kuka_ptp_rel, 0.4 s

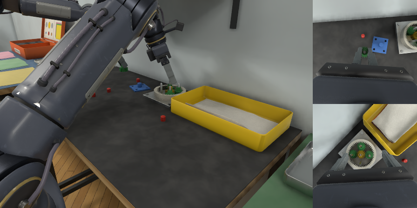R joints -21 59 23 50 -58 84 -95, 631 -13 910, 28 -25 -93, -66 -75 0, 98. L joints 32 34 50 87 -54 50 -164, 608 230 914, 49 -13 -86, -24 -97 1, 16. Torso joints 387. Base. Camera 60 -515 1144, 64 65 -41, 71 -71 -1

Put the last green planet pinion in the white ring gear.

R: PTP_REL {A1 6.03, A2 -9.88, A3 3.34, A4 18.42, A5 -0.09, A6 -9.32, A7 -7.06}
L: PTP_REL {A1 -3.37, A2 0.50, A3 -0.94, A4 0.06, A5 -1.11, A6 0.29, A7 3.06}
L: GRIP(0.0)
